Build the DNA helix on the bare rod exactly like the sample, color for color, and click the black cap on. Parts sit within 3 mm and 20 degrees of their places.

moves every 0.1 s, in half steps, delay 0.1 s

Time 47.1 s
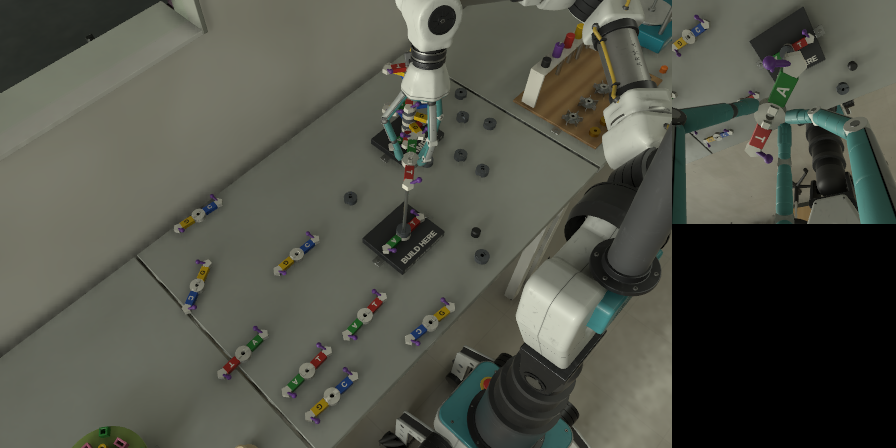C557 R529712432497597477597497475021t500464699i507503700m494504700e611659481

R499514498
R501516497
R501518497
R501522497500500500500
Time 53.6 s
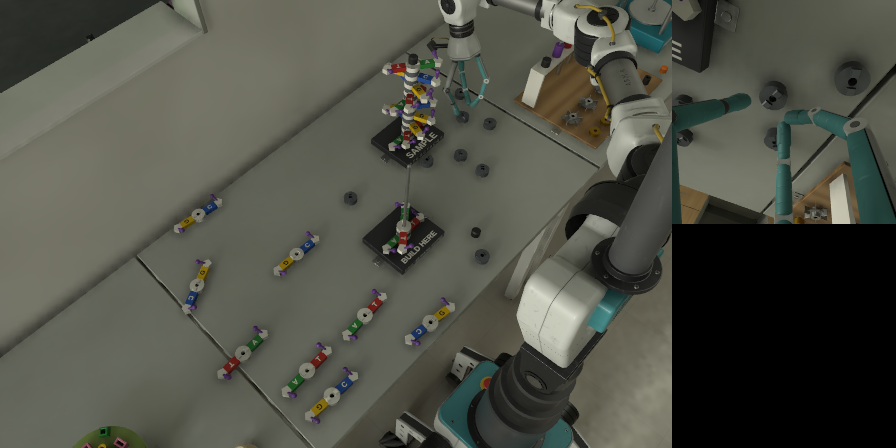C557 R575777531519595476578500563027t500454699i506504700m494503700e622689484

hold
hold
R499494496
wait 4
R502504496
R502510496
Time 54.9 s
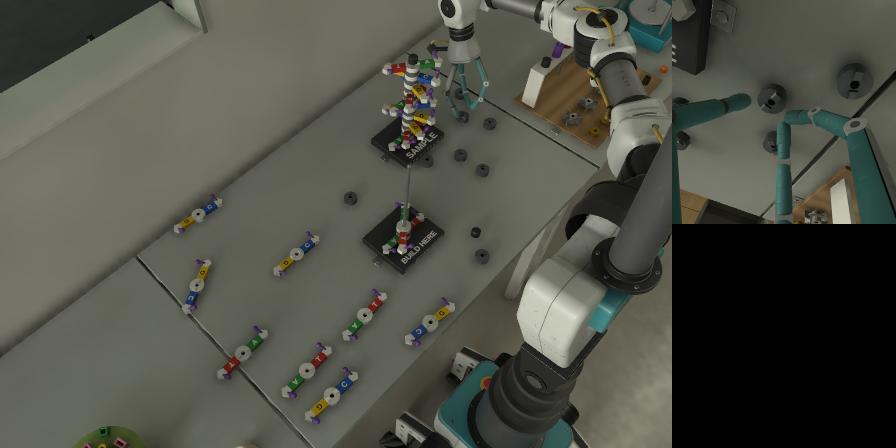C557 R575780531519595476578500563027t500454699i506504700m494503700e622690484

R499522496
R501516497
hold
hold
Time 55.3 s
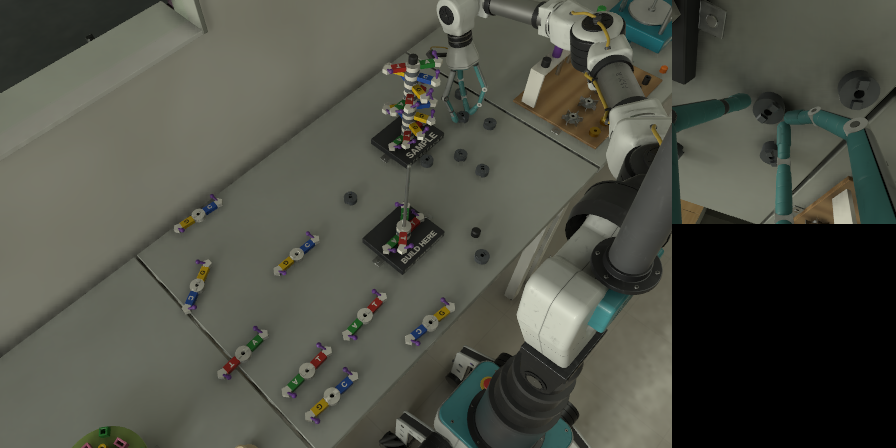C557 R575784531519595477578499562027t500454699i506504700m494503700e621692484

hold
hold
Rt500510501
hold
hold
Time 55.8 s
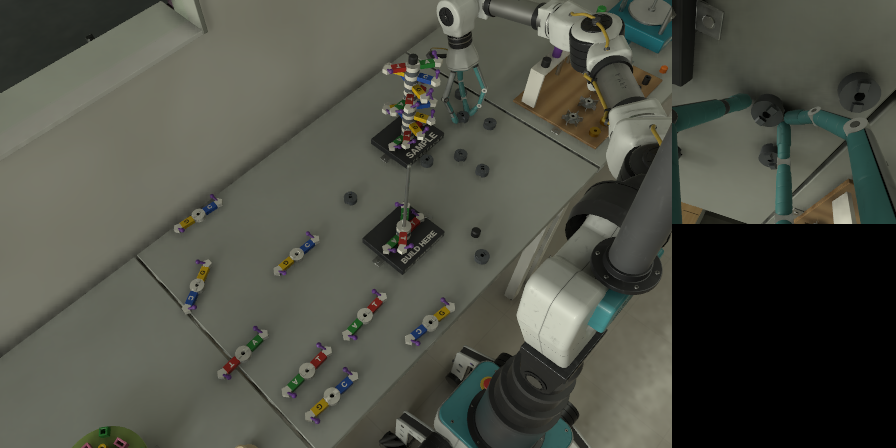C557 R575785531519595477578499562025t500457699i506504700m494503700e621692484

Rt500506499
Rt500508498i499498499m501498499
Rt500509498i499497499m502496499
Rt500509498i499495498m502495499
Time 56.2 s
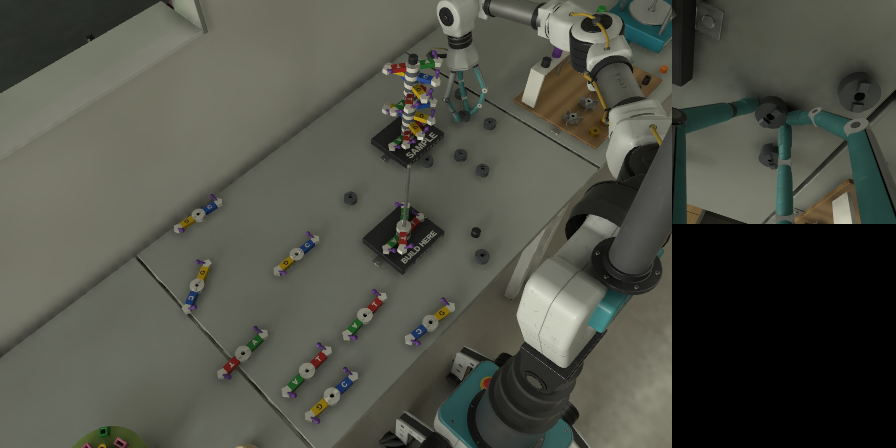C557 R575785531519595477578499562022t500464699i506505700m494505700e621692484

Ri498493497m503493498
Ri498491497m504491497
hold
hold
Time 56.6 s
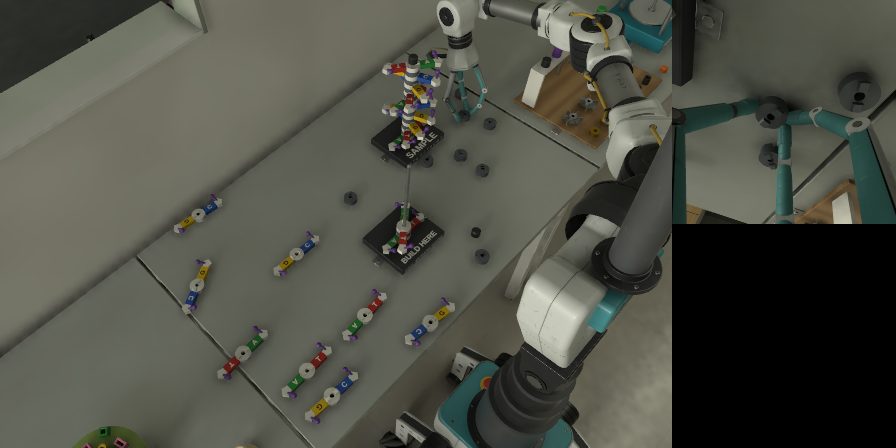C557 R575785531519595477578499562021t500464699i506504699m494504700e621692484

hold
R501478494
R502452492
R504418481
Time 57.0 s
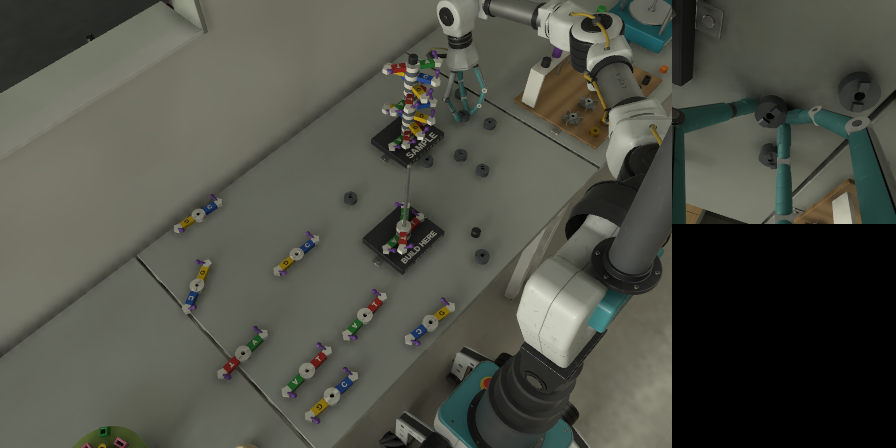C557 R575785531519595477578499562021t500463699i507503699m495503699e621692484

R503390466
R504370449
R500360432
R496360416
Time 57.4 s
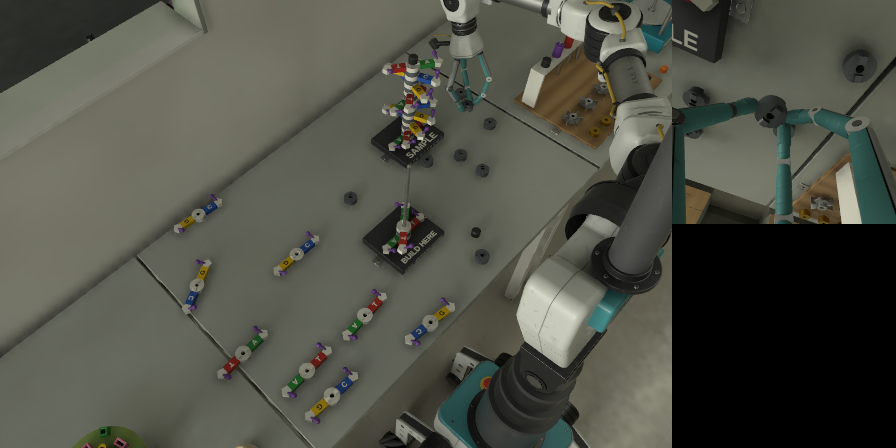C557 R575770527519596477578499562021t500463699i507503699m495503699e628685484

R492364404e549452490
R483378390e538458491
R474392377
R463410368497498499500
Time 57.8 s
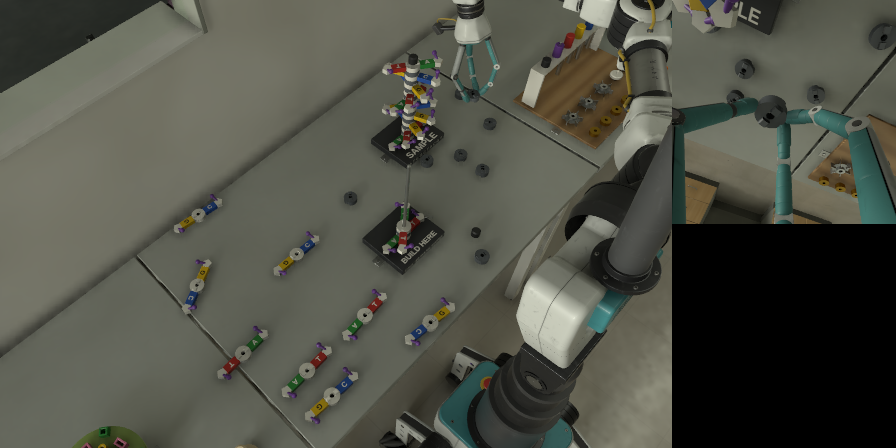C557 R574749513519596478578499562021t500463699i507503699m495503699e637677482

R454426359
R443438357
R438448356e473480504
R432450358
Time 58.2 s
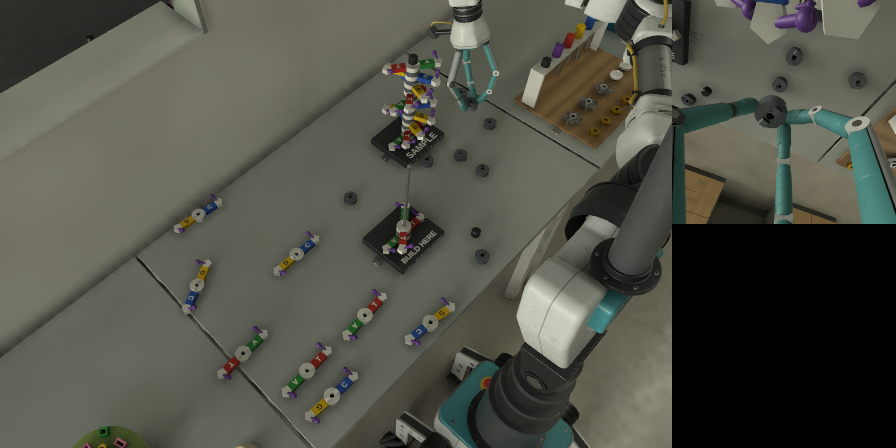C557 R567736492519596478578499563021t500463699i507503699m495503699e638674481

R427450358
R423444363
R419436368
R418428374498498501500
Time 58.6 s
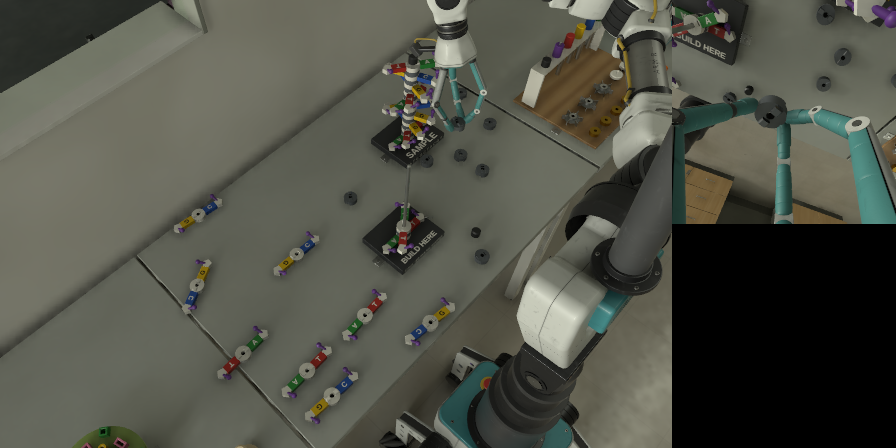C557 R556728470519595477578499563021t500463699i507503699m495503699e630670483

R418424377e410456496
R420426383e408452490
R423432388
R435450402
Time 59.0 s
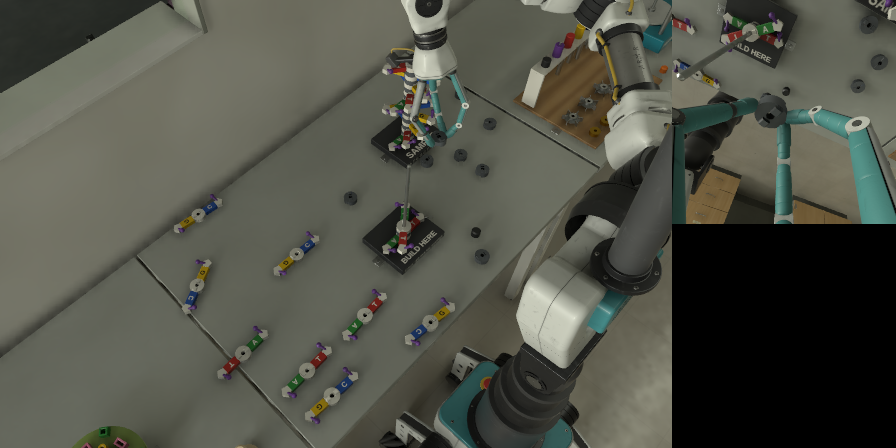C557 R542717450519596477577500564021t500463699i507503699m495503699e614663482

R445466416
R463484436
R474494455
R484500470
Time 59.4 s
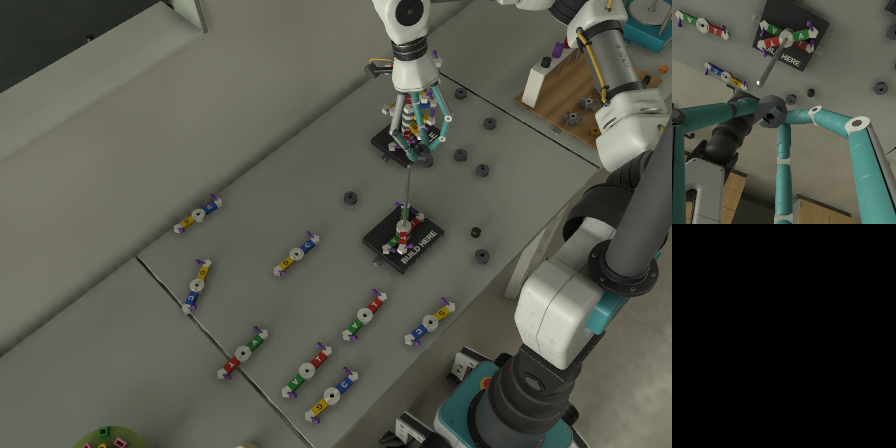C557 R533710436519595477577500564021t500463699i507503699m495503699e601658480

R491502480
hold
hold
hold
